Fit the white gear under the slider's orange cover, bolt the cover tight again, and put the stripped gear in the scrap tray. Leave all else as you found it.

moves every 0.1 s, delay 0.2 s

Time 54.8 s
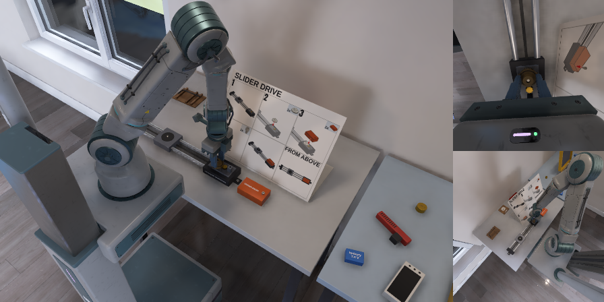C546 R492730454500600500559500581021e486591419

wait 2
R500489500
R500478501
R499472503
R498471509
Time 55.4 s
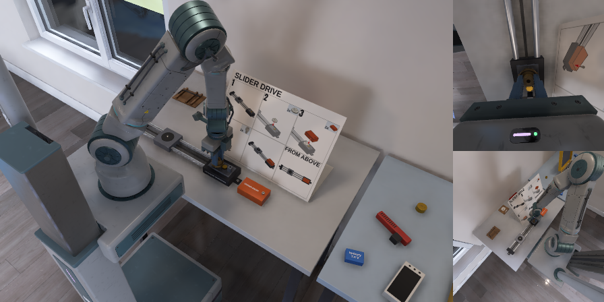C546 R492727454500600500559500581021e484590418

R493475523
R489480539
R486483551
R484484556e504503524
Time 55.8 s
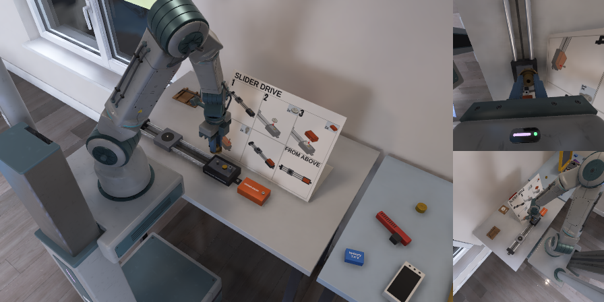C546 R490716460500600500559500581021e476585413

R483484557e506505526
R484484557
R484483557
R484484557
